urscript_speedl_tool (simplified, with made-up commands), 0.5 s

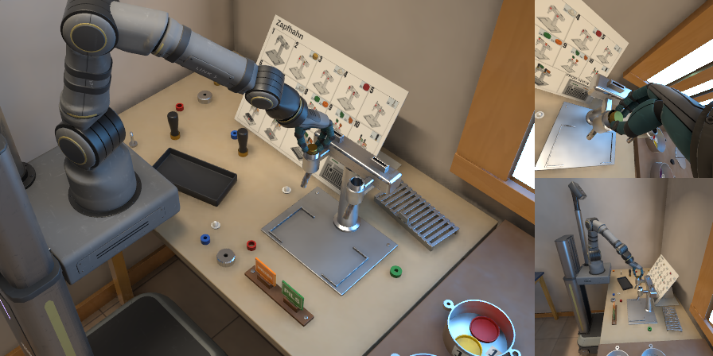R 100 934 956, 0 100 0, 96 0 29, 16, tips 13 25 104, 20 54 105, 6 53 106. Base. Camera 1198, 1 73 68, 100 -1 0

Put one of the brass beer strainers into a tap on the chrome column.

speedl(in_tool([0.005, 0.001, 0.000, 0.00, 0.00, 0.00]), a=5)
rq_move(251)
set_thumb([0.000, 0.000, 0.000])
set_index([0.000, 0.000, 0.000])
set_middle([0.000, 0.000, 0.000])
set_base([0.000, 0.000, 0.000])
